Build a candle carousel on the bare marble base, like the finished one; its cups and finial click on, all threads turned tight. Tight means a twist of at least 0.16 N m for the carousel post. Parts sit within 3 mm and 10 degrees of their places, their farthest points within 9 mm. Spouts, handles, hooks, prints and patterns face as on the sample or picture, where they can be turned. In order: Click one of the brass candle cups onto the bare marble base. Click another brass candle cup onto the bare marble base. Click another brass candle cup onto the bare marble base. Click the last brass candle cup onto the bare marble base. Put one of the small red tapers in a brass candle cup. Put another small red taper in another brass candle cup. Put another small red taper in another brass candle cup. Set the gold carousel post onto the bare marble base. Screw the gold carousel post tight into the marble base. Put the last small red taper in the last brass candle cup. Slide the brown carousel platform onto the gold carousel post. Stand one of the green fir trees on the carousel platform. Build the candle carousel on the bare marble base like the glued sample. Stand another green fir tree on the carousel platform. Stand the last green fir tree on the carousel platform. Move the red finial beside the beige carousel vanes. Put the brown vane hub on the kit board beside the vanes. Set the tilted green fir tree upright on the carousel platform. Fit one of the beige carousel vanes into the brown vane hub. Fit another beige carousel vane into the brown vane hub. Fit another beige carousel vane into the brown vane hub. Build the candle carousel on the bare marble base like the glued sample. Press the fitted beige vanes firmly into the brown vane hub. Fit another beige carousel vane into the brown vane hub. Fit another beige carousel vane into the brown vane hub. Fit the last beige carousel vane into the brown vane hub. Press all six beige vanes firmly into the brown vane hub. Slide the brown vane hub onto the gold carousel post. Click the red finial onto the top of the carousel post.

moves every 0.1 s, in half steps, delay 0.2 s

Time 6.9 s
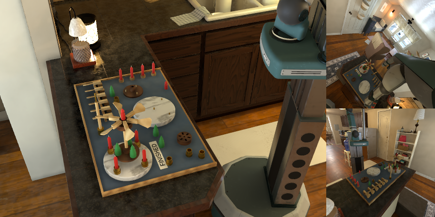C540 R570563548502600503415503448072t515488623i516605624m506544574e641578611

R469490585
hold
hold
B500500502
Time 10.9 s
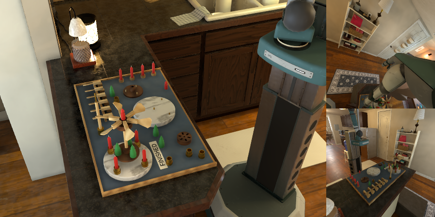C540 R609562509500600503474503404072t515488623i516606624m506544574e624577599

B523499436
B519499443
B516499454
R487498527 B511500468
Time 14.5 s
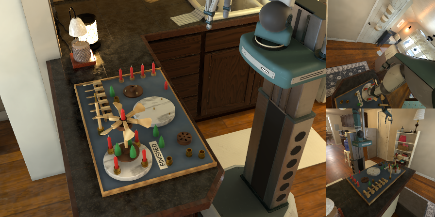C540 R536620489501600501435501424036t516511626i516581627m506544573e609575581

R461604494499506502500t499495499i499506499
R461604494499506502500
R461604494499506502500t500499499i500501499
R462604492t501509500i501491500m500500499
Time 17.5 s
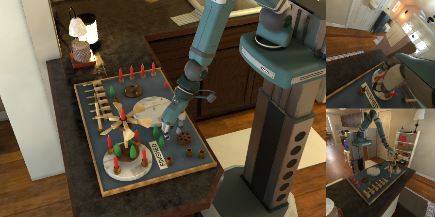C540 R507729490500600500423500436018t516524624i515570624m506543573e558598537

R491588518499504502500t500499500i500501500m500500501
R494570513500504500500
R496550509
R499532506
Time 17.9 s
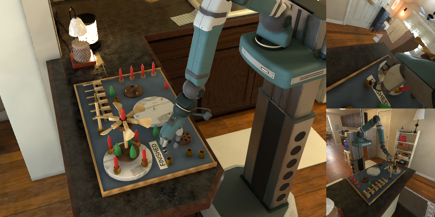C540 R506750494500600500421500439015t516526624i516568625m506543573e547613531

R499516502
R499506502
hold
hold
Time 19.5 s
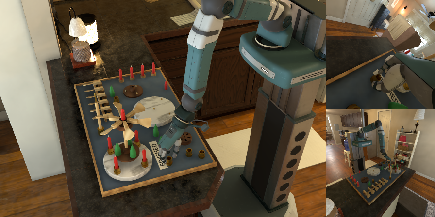C540 R505763494500600500421500439015t516526624i516569625m506543574e542625527

Rt500503500i500497500
Rt500503500i500496500
Rt500503500i500496500
Rt500503500i500496500
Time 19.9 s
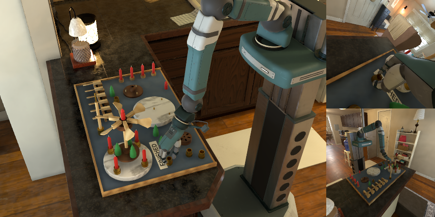C540 R505763494500600500421500439010t515529624i515566625m506543574e542625527

R499496502t500502499i500498499
R501490503t501506498i501494498m500500498
R501482512500502500500t501511497i502489497m500500497
R503474526500504500500i502489497m500500497
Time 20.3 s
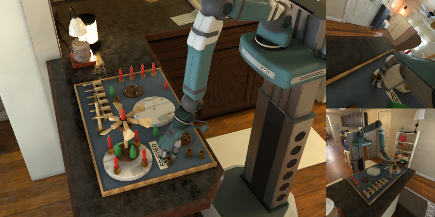C540 R505763494500600500421500439008t515531624i515564625m506543574e542625527

R505470547500510500500t501511497m500500497
R508468569500514500500t501512496i501488496m500500497
R507464589500516500500t501514496i502487496m500500497
R504462598500520500500t501515495i502486495m500500497
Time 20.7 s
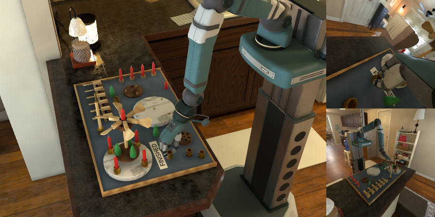C540 R505758500500600500418500442006t515532624i516562625m506544571e542620531

R494466605500522500500i502485495m500500497
R481474605501524498500i502485495m500500497
R459484600501526498500
R442494594500526500500m500500497
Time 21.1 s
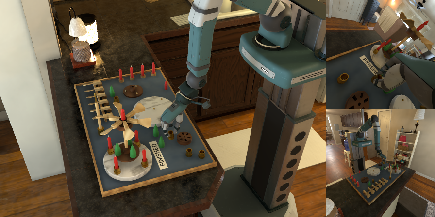C540 R506751519499600499411499454005t515533623i515562625m506544567e542611542

R427504584500524500500
R422512575500522500500
R427514562500518500500m500501499
R439514550502514501500
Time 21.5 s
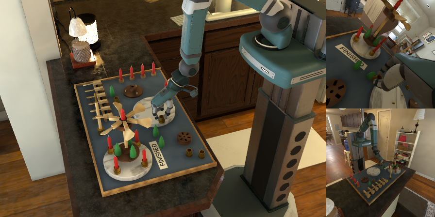C540 R495749538500600499404500472005t515533623i515562625m507544564e537610555

R457516537502508501500
R472516524500506500500
R487514513t502512497i502487496
R495510506t501507499i501492498
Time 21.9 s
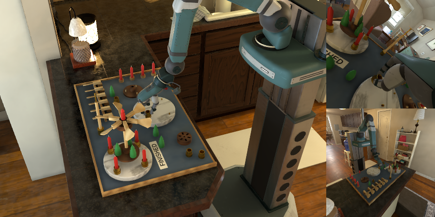C540 R483752549500600500402500483005t515533623i515562625m507545563e532614561

R499506502t501505499i501494499
Rt501506498i501494498
hold
hold
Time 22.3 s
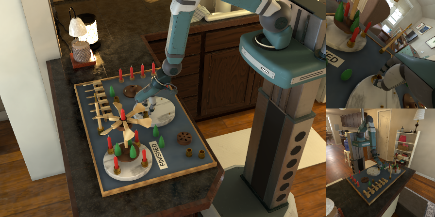C540 R481755550500600500401500484006t515532624i515562625m507545563e531617562

hold
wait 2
R500504500504496502500
R498508499505492503500
R498512499
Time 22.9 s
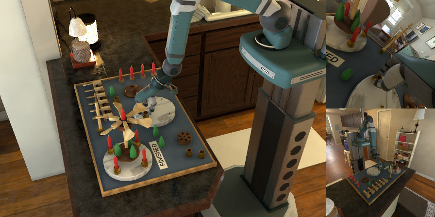C540 R481755550500600500401500484006t515532624i516562625m507545563e531617562

R500510500
R502506501
hold
R500500500
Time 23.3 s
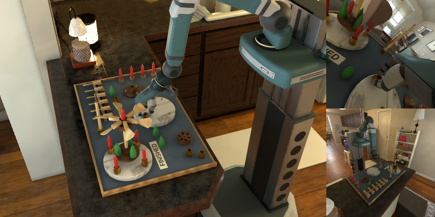C540 R481757550499600502402499481006t516532624i516562625m507545563e530619562

hold
R500500500t500509498i501492498
R500504500t501514496i502486496m500500501
R500508500t501517495i502484495
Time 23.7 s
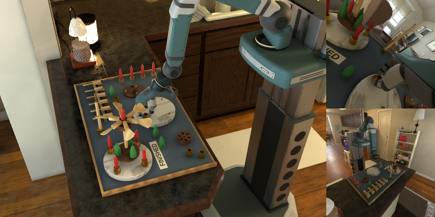C540 R481757550499600502402499481006t516532624i516562625m507545563e530619562

R500510500i503483494
R502514501t502521492i504480492
R502516501500500500500t502524490i504477490m500500499
R501518503t503527488i504474488
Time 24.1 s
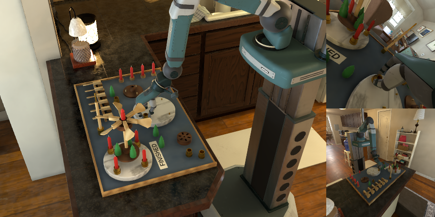C540 R481758550499600502402499481005t515533624i515561625m507545563e529620562

R501516503t503530487i505471486
Rt504533484i507468483
Rt503534483i506467482
Ri507467482
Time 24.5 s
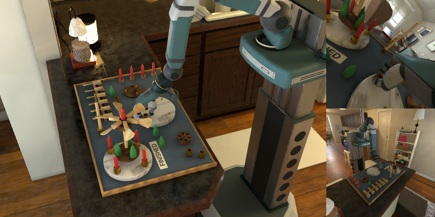C540 R481759550498600502402498481003t517534623i516560624m507545563e529621562

hold
R501508503
R500502504t502527488i505474488
R500496504t500509497i501491497
R498494504t500499500i500501500
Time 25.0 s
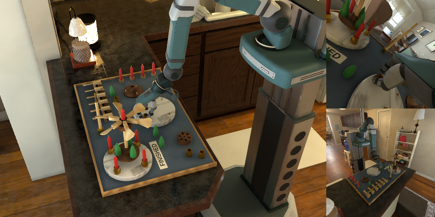C540 R481759550498600502402498480003t517535623i516560624m507545562e529621562

R498494504t500497500i500503500
Rt500496500i500505500
Rt498492500i500507500m500499505
R499498502t498492501i500507501m500499506
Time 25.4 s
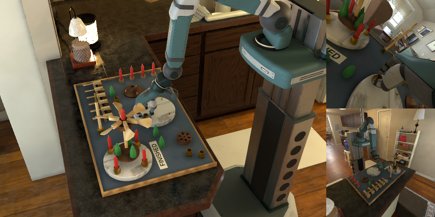C540 R481758550499600502402499481007t518531624i516563625m507545562e529620562

R500494500t498495501i500503501m500501507
R502488501t499499500m500500506
R506480496t499501500m500500505
R513474488500498500500
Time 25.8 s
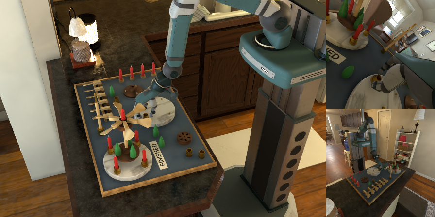C540 R481757550499600502402499481018t516524624i516570626m507544569e529619562

R524474474500492500500
R539478457500488500500m500500501
R554476442500486500500
R565476432498482499500t500499500
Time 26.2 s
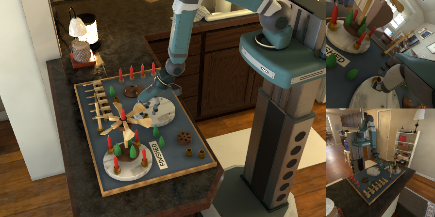C540 R485752546498600502403499477017t515525624i516569626m507544573e533615561

R571482426498480499500
R573488422498478499500i500501500
R573500421499476497500
R573510421499474497500
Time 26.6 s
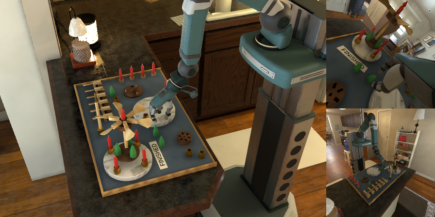C540 R498748532498600501407499464017t515524624i516569626m507544574e539609552

R573522422499476497500
R568526427498476499500
R561528437498478499500
R552526446498482499500
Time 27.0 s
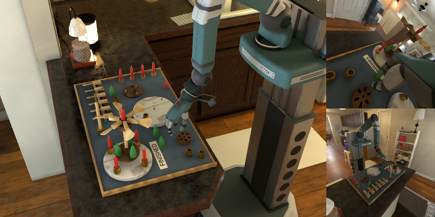C540 R513750516499600501415500448018t515524624i516570626m507544574e544609540

R538524461498488499500
R524522474498492499500
R513516487
R505510494500498500500
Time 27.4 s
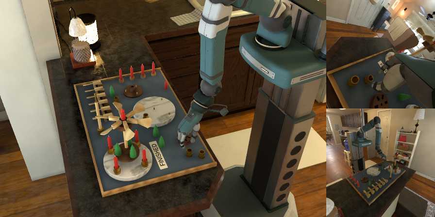C540 R523756506499600500422499438018t515524624i516570626m507544574e546615530

hold
R501502498
hold
hold
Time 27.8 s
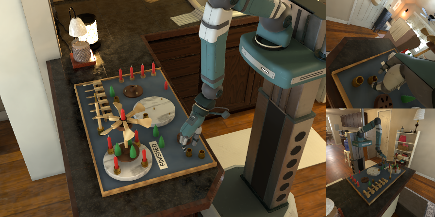C540 R524758505499600500422499437018t515524624i516570626m507544574e546617528

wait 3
R499506502
R499512502
R500520500
R502524501501500498500t500505500i499495500
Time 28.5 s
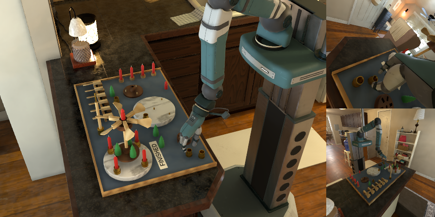C540 R524759505499600500422499437018t515524624i516570626m507544574e546618528

R502520501
R500512500t500505500i500494500
R500506500t500505500i501494500
Rt500504500i501494500
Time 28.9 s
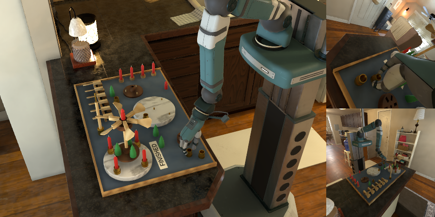C540 R524763505500600500422500437012t515528624i515566626m507544574e544622526

Rt500504500i501493500
Rt500503499i500495499
Rt501510497i501490496m500500498
Rt501517495i502485494m500500497
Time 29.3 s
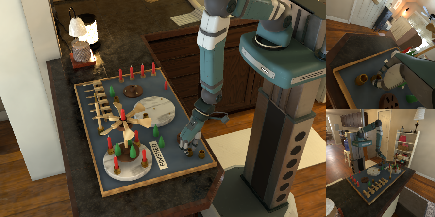C540 R524763505500600500422500437007t515530625i516561626m507544574e544622526

R500494500t502518494i503484494m500500497
R499488502t502518494i503484494m500500497
R497482510500502500500m500500497
R493478519500506500500i503483494m500500497
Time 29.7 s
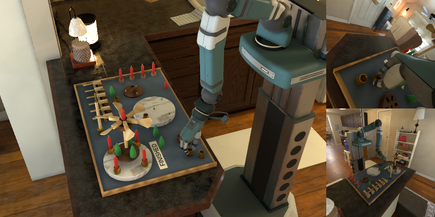C540 R524763505500600500422500437005t515532624i516560625m507544571e544622526

R487472536500510500500m500500497
R482468554500514500500
R477462569500520500500m500500497
R473460580500524500500
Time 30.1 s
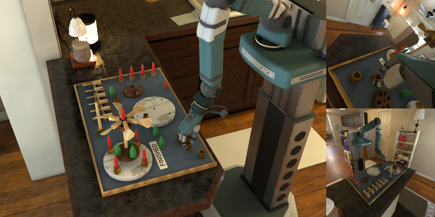C540 R522758510500600500419500441005t515532624i517561626m507544567e544618530

R469464589500526500500m500500497
R469472594500528500500
R468484596502528501500
R465496597502528501500
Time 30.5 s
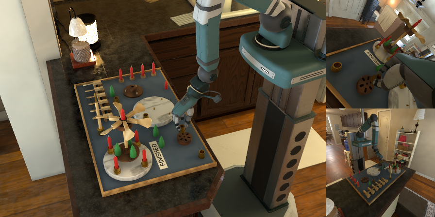C540 R517750527500600499410500457005t515532624i517561626m507544564e543610542

R468506596503528499500
R470512590501526498500
R473514576502522501500
R478514563502518501500
